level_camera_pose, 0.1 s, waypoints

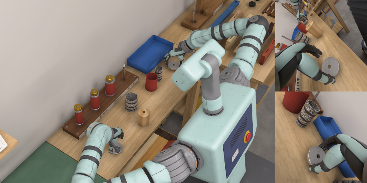R 217 1327 1456, -1 100 0, -98 -1 20, 54, tips 12 6 105, 18 71 106, 3 72 105. L -53 1315 954, 0 100 1, -46 1 -89, 69, tips 12 1 104, 18 -80 106, 3 -80 106. Base. Camera 1350, 2 72 69, 100 -3 0
R554832614499600500402499520054t500500500i500500500m500500500 L487829489500600501454501411069t500500500i500500500m500500500 B500500500

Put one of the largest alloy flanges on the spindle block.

R546818610498600500402498521039t501511500i500493500m500497500 L487829488500600501454501411069
